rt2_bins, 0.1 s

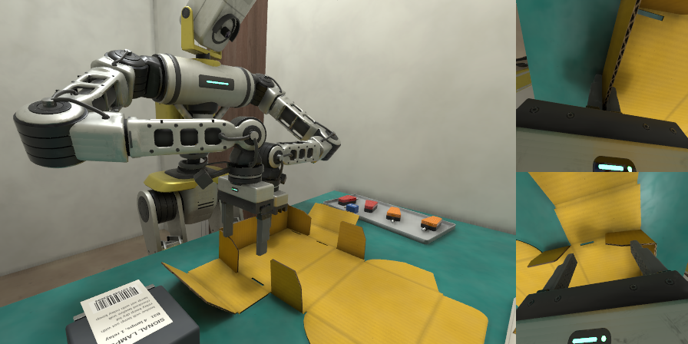R 384 -131 883, 0 0 -100, -100 -1 0, 90. L 297 15 821, -3 0 -100, 100 2 -3, 3. Base. Camera 752 -455 1129, -70 68 -22, 69 72 3

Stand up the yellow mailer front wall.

0 131 128 137 128 128 130 46 128 128 128 128 128 128 255 128 128 128
